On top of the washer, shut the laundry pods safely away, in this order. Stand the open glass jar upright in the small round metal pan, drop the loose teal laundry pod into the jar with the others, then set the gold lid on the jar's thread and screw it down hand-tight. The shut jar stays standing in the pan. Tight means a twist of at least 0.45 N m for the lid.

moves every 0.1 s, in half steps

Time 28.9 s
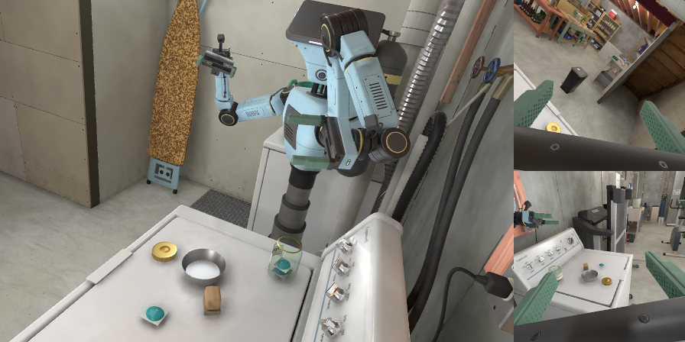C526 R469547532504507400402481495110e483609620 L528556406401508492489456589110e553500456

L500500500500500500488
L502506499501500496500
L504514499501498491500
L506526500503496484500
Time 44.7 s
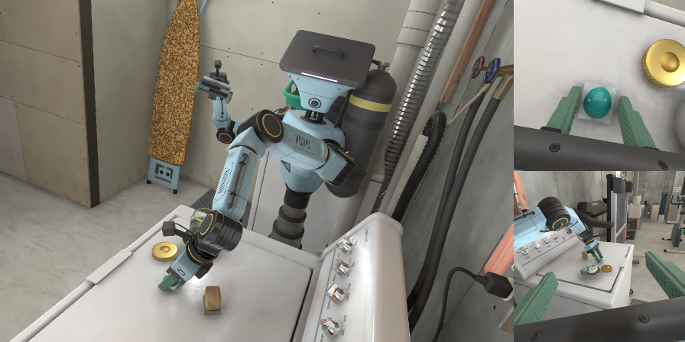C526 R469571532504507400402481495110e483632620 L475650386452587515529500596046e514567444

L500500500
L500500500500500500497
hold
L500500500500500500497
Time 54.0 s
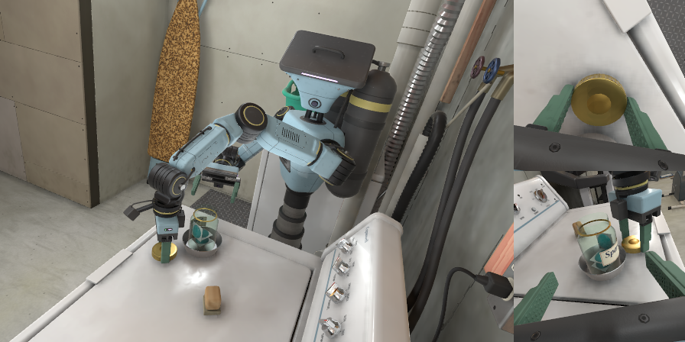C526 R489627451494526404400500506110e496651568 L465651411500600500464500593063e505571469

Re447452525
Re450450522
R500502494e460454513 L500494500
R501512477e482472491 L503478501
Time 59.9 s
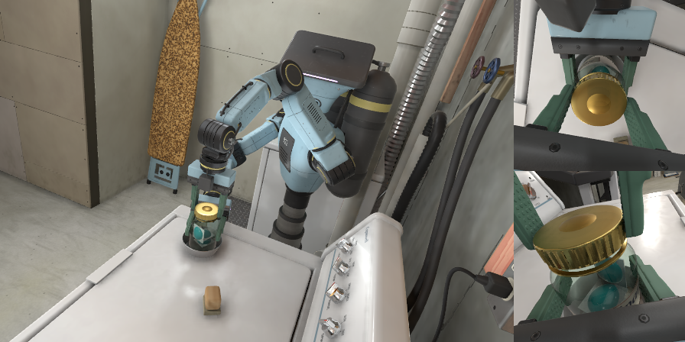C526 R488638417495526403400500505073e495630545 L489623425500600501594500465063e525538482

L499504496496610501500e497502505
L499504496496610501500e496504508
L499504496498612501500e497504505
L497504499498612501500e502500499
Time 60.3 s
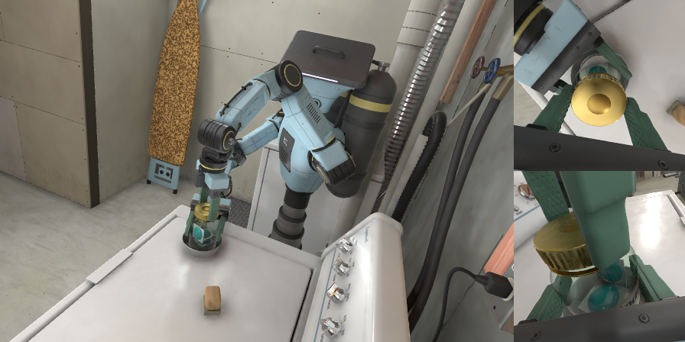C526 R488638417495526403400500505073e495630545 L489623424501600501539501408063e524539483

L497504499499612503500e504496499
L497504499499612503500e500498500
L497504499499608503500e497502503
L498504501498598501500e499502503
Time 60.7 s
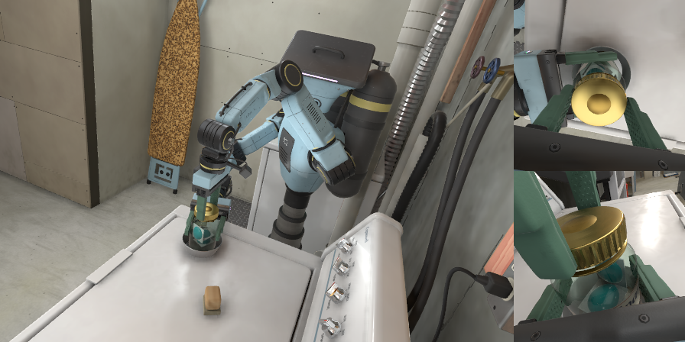C526 R488638418495526403400500505073e495630545 L489623424501600500460500408063e525539483

L498504501500586500500e500500500
L500504500501566502500
L500504500501550502500e502498499
L500504500500536500500e496506506
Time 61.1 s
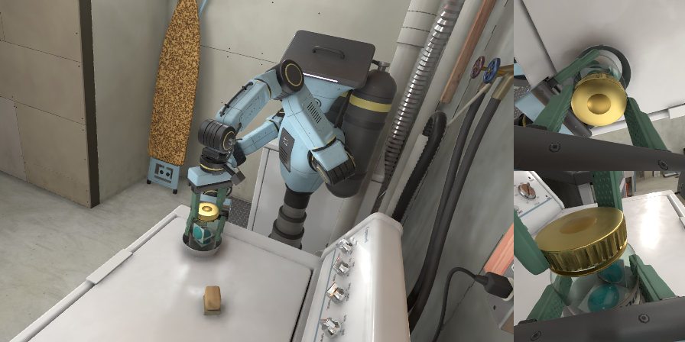C526 R488638418495526403400500505073e495631545 L489624424500600500420500439063e525538483

L498504501500526500500
L498504501501518502500
L501504502501512502500
L501504502
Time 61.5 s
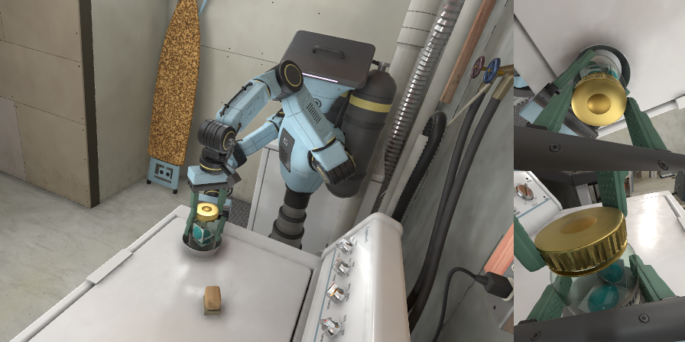C526 R488638418493525404400499507073e496632545 L489624424500600500414500449063e525539483

hold
hold
R504502499502494499537 L500502500500504500500
R503500501 L500500500500500500500
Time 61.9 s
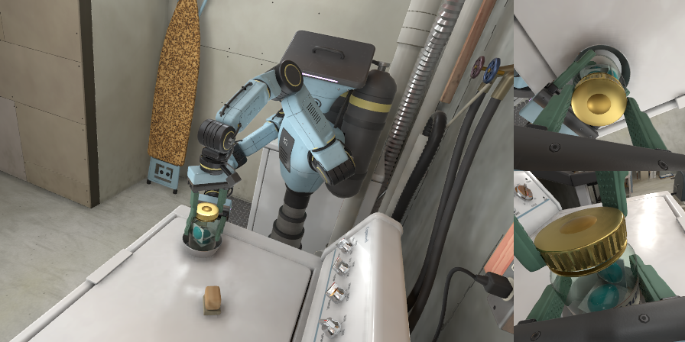C526 R488638417493526404400500507080e496632545 L489624424500600500414500450063e525539483

R504496518
R502492539 L501500497
R503486562 L502496493
R504480578 L503494484
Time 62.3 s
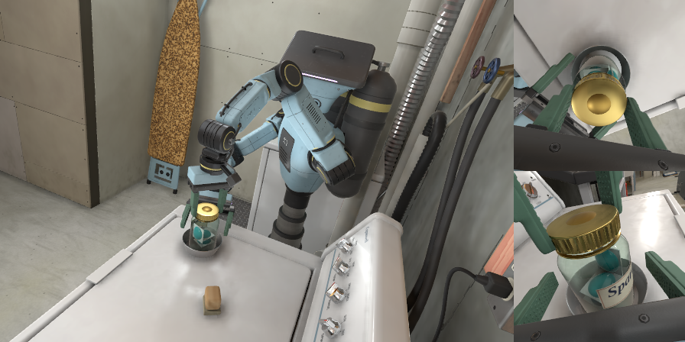C526 R489636425495526404400500505110e492635552 L489623423500600500414500449063e525539482

R504470585e470522575 L507494468e491508484
R504462585e470512571 L510496453e484514476
R504456577e472502562 L511498436e483518461
R503454568e475496552 L514496426e481522456
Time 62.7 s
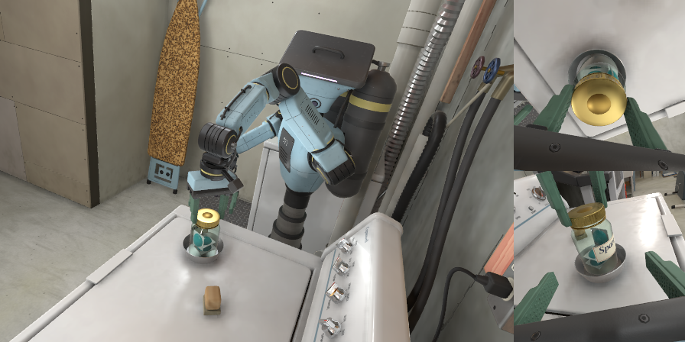C526 R489630441495526404400500505110e486638567 L490623416500600500414500449063e522541477

R504462551e481494540 L515496428e481524456
R503474535 L512498439e481526462
R501486516 L510500453e488520468
L508502466
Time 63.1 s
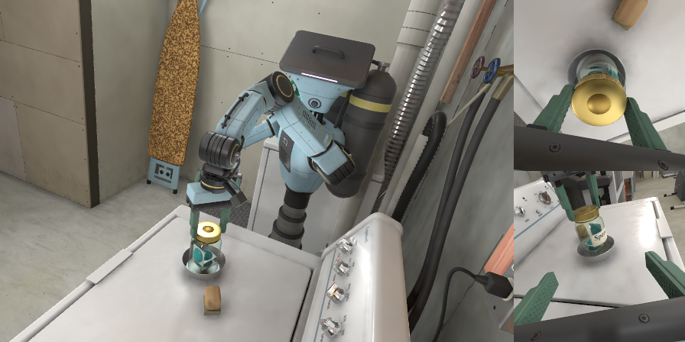C526 R490623451496526404400500505110e484637573 L493623400500600500414500449063e519546468

L503504482
L501508496500500500527
L498506501
hold
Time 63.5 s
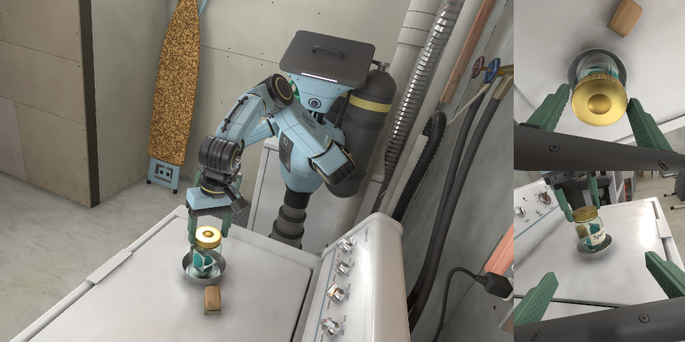C526 R490623451496526404400500505110e483637573 L494624398500600500414500449072e518547466

L500502500
hold
hold
hold
L500482500
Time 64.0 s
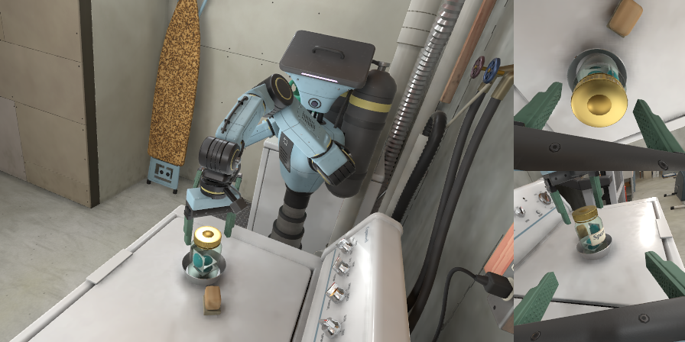C526 R490623451496526404400500505110e484637573 L494624398500600500414500449090e518547466

L503462501499500503500
L506448504490500509500
L512446511485500518500
L521444519480500521500
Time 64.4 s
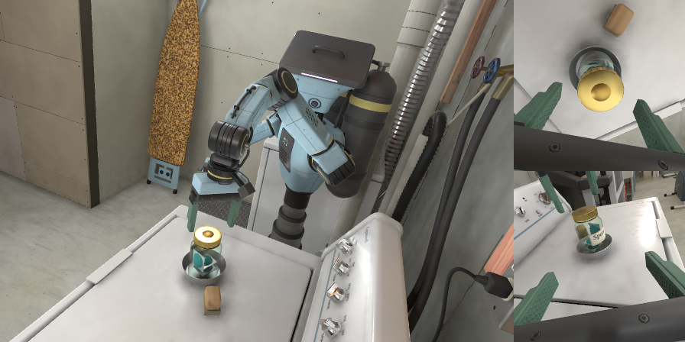C526 R490623451496526404400500505110e484637573 L495614399493600494414491450090e522542472

L529448526478500524500e548450571
L530454528480500521500e552454569
L527458525483500518500e547466561
L521468519488500514500
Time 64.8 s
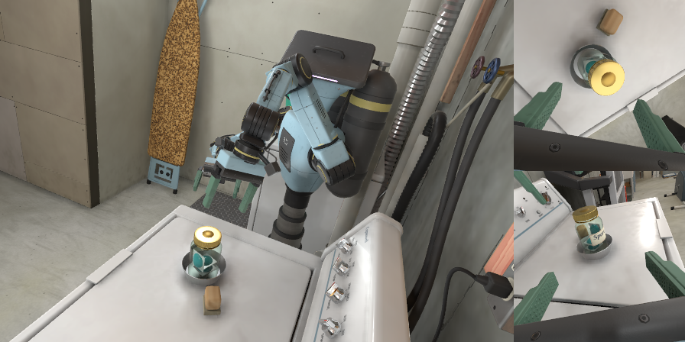C526 R490623451496526404400500505110e484637573 L500605404479596480417472452090e532532486

L514480512490500509500
L508490506
hold
hold
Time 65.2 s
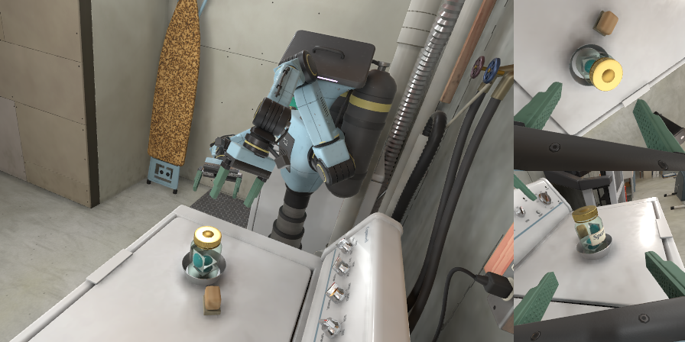C526 R490623451496526404400500505110e484637573 L503601406473593475419464454090e536531491

hold
L500500500501500502500
hold
hold
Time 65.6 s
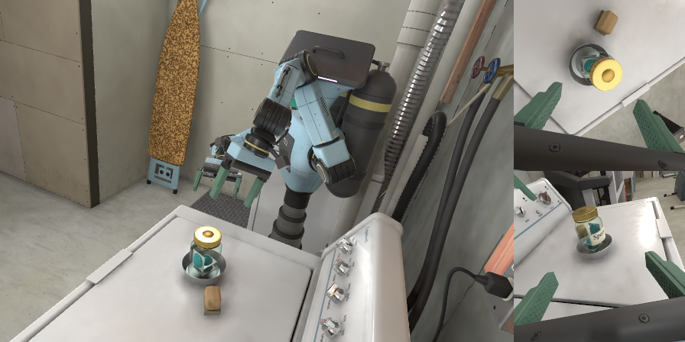C526 R490623451496526404400500505110e484637573 L503601406473593475419464454090e536530491

hold
hold
hold
hold
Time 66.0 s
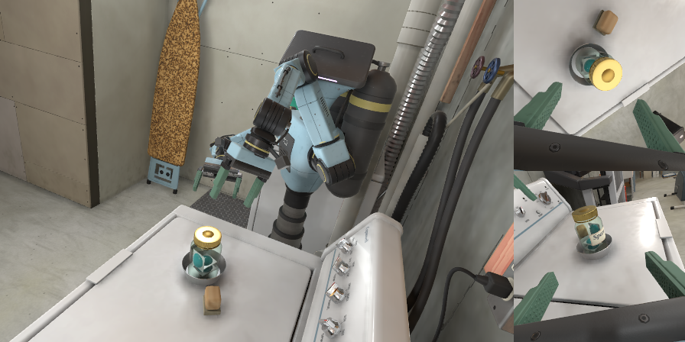C526 R490623451496526404400500505110e484637573 L503601406473593475419464454090e536530490

hold
hold
hold
hold
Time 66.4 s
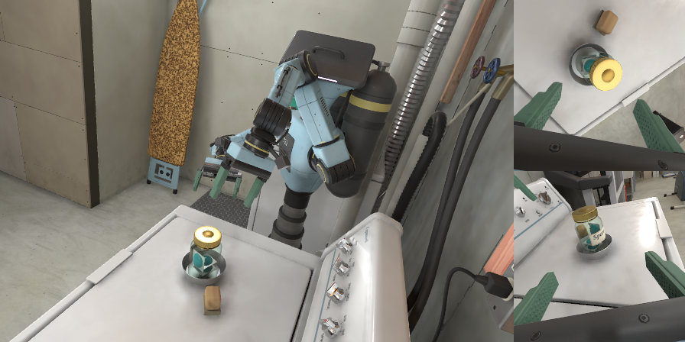C526 R490623451496526404400500505110e484637573 L503601406473593475419464454090e536530490

done
